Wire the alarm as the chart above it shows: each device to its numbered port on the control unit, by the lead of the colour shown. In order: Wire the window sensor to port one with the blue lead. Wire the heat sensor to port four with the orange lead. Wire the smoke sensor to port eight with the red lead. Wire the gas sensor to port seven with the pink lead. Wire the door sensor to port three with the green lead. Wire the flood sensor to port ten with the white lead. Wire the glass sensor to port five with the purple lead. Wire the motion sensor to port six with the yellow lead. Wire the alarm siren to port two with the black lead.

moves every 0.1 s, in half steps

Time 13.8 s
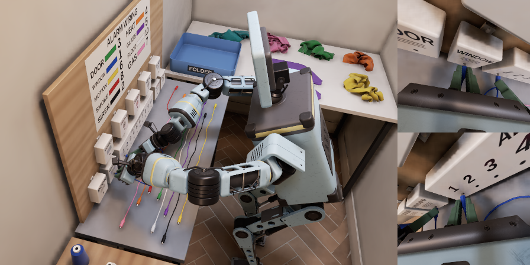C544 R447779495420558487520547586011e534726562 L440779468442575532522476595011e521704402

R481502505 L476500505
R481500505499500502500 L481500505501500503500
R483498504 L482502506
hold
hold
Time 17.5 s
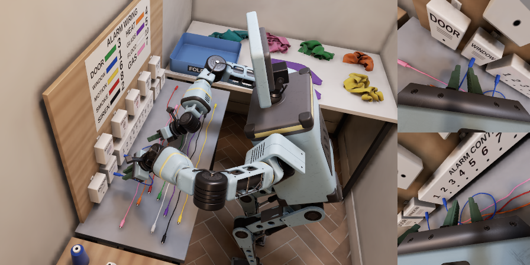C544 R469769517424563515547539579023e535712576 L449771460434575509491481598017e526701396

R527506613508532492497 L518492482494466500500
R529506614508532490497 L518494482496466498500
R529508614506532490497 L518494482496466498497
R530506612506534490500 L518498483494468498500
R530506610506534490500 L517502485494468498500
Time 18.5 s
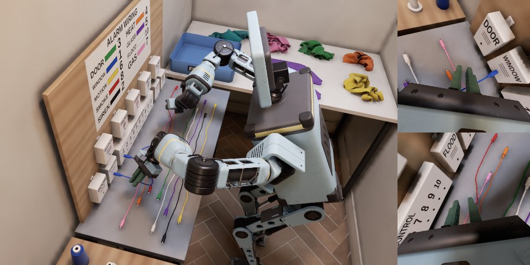C544 R486772578460571558590520539020e546708606 L458773451447576463434491574011e519699408

R530504605501532487500 L510522491497466497500e479536519
R532504606500532489500 L510524491497466497500e479540519
R532504606499532491500 L512522492497468497497e481538520
R531504604500532489500 L512524492497468497500e484526524
R531506602498532488500 L512524492497468497500e484522528
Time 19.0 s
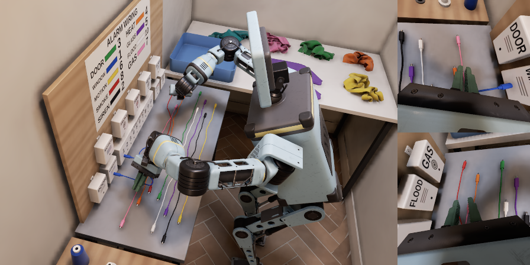C544 R495773607486574566599510509020e555709620 L461780449464577446414495550006e514709414

R531508602498532490500 L510522491498468495500
R531518597498532490500 L512524492498468495500
R527536581498532490500 L511520494498470495500
R523554559497528492500 L510518496500474496504
R515548537498518495500e502520505 L506514496501482498504e494520508
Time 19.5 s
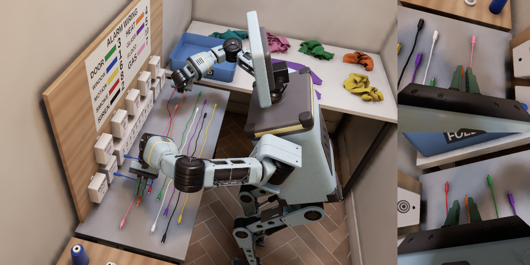C544 R502781628510576564598502482020e561715627 L464785447483577438403499526010e511714420

R509532521497512497500e496514500 L505508498498488499497e498518504
R503512508e498510499 Le497512503
L500502500
hold
hold
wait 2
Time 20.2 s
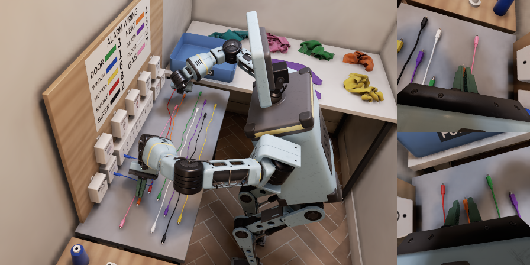C544 R503785631515577562597500477020e560717627 L465786447487576437402500521005e510717421

R502512501 L500510500
R502524501 L500520500500498500500e497522501
R501530503 L497526501500496500500e497530501
R500526500 L498524499500496500515e497528501
R500516500 L500514500
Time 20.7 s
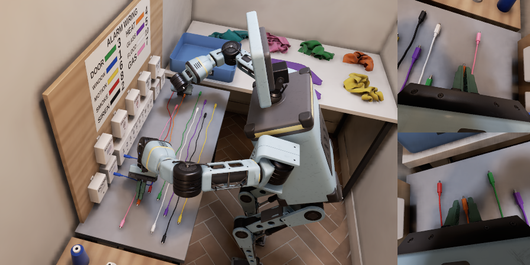C544 R504790631515577562597500477020e560720627 L464790447488576437402500519005e510722421

R500504500
hold
hold
L500502500
hold
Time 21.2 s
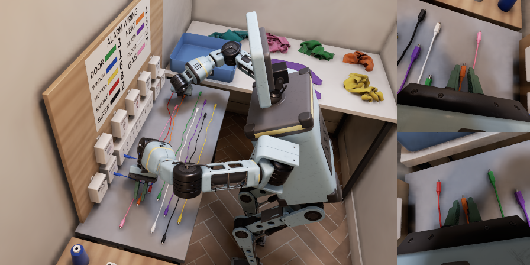C544 R504792631515577562597500477020e560720627 L464791447488576436402500519020e510722421

hold
hold
R500508500 L500508500
R500516500 L500516500
R500520500 L500520500e501520498
R500518500 L500516500e502522496
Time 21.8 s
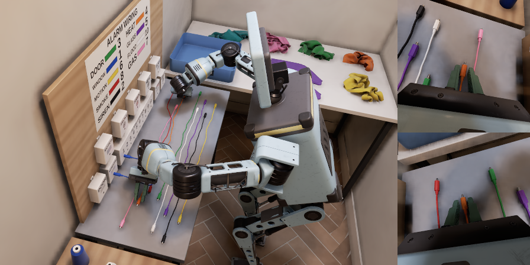C544 R504794631515577562597500477020e559722627 L464794447488576436402500519020e510725421

R500512500 L500512500
hold
R500506500
R500506500500500500480 L500504500501502498481
hold
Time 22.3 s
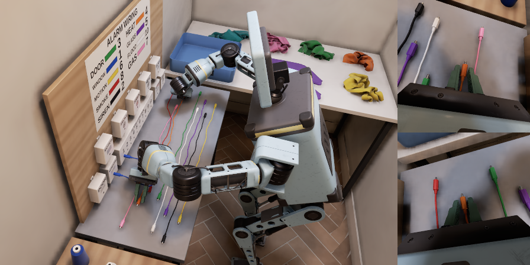C544 R504795631515577563597500477018e559722626 L465795447488576436402500519013e510726421

L497504501502500501500
hold
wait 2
R498506499 L496504498
R497506497 L495504496 B500498500
R495506491 L495504491 B500495500
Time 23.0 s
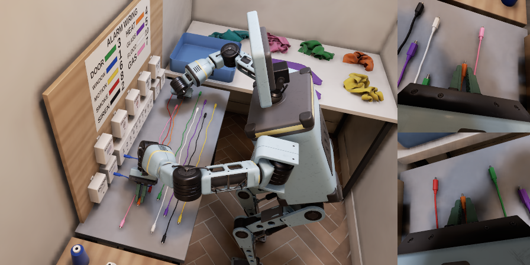C544 R504795631515576563597500477011e559722627 L464795447488577437402500519012e510726421

R495506487 L495504487 B500493500
R494506482 L494504482 B500491500
R493506480 L493504480 B500490500
R492506477 L492504477 B500488500
R494506474 L492504473 B500487500
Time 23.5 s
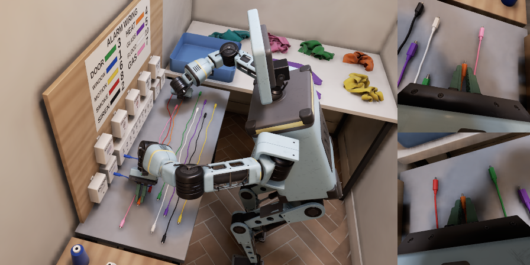C544 R504795631515577563597500477011e558722629 L464795447488576437402500519012e512726423

R493506471 L492504473 B500486500
R493506471 L493504471 B500485500
R493506469 L491504470 B500484500
R493506471 L491504470 B500485500
R493506471 L493504471 B500485500
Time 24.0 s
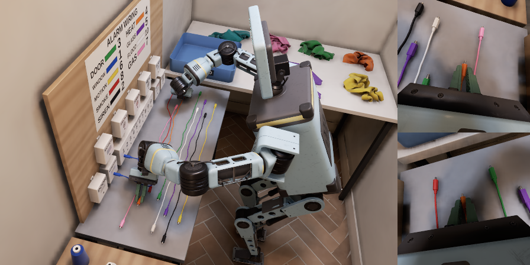C544 R504795631514577563597500477011e556723633 L464795447488576437402500519012e516725426

R494506474 L492504473 B500486499
R493506475 L493504475 B500487499
R496506479 L494504478 B500488500
R496506483 L495504481 B500490500
R497506486 L496504483 B500491500
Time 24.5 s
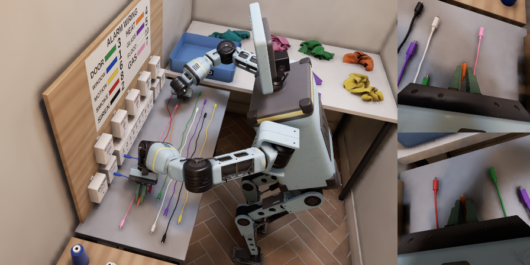C544 R504795631514577563597500477011e554724636 L464795447488576437402500519012e519724429

R498506490 L496504488 B500493500
R500506496 L499504493 B500496500
R501506498 L499504497
hold
hold
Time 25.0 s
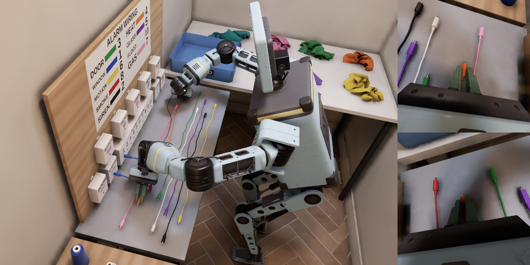C544 R504795631514577563597501477011e554724637 L464795447488577437402500519012e519724430

R499490497500500500500 L501488503500500500500e499486502
R498478495 L502472505e502468501
R496458490500496500500 L505450509e502462501
R494446482500490500500 L506438511
R491450475500480500500 L505432519500506500500
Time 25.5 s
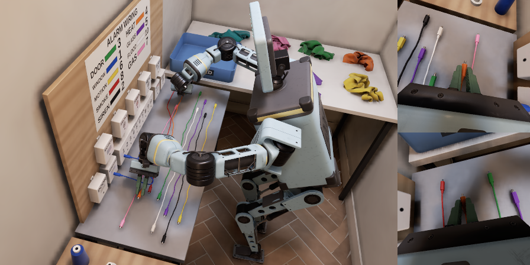C544 R503786628510577563598501483011e554719637 L465784450487577437402500520012e520717430

R487458469500472500500 L502436531501516503500
R484464465500468500500 L501460539502526505500
R482464465500466500500 L499484545501532507500
R483464463501466498500 L498496547501534507500
R485464463501468498500 L497496549504536506500
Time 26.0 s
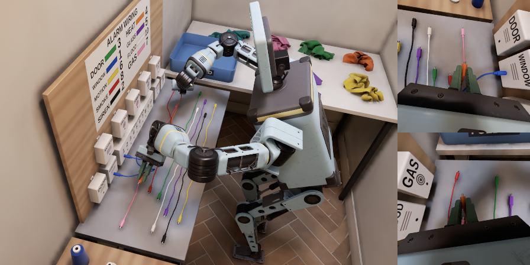C544 R498775618491576564599500514011e554712636 L465776461466576445411494546012e521711429

R485464463500468500500 L498496547504536506500
R485464463500468500500 L498496547504536506500e503504493
R484464465500468500500 L499496549506536507500
R483466463498466499500 L498498551506536507500
R485464463498466499500 L501498550507536505500
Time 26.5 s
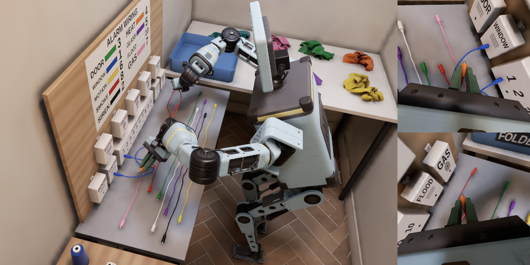C544 R494765608472577557590500544011e555706634 L465775475446576464433486573012e523710427

R486464462500466500500 L501496550507536505500
R486464462500468500500 L501494550507536505500
R484466461500468500500 L501496550507534505500
R484464461500468500500 L503496551507536503500
R486464462500468500500 L503496551507536503500
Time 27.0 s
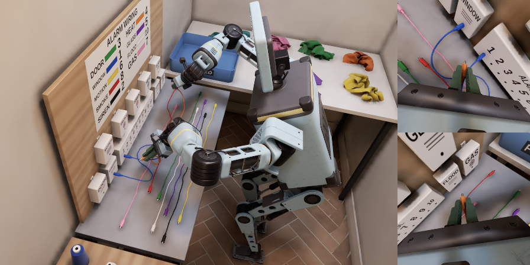C544 R489755597455577546571500570011e557700634 L466774489435575490462479590012e524710425

R486464462500466500500 L501496550507536503500
R485464463500466500500 L501498550507536503500
R480468464498468499500 L497498549508536501500e504510491
R474470463497468501500e505486498 L492500546508536501500e503512493
R468472467499466502500 L485500546508536501500e501506498
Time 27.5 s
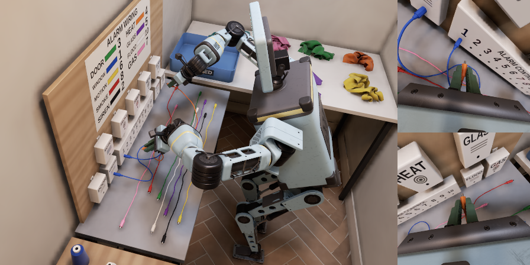C544 R483746587443577529546500589011e558696633 L465774503435573518495472596012e525711423

R464476472500466500500 L482500544506536500500e497508501
R462482476500470500500 L481502540507534499500e496508505
R465484479500476500500 L479504535507530499500
R476494486500482500500 L486506522504520500500
R484490491499488502500 L491498516504512500500
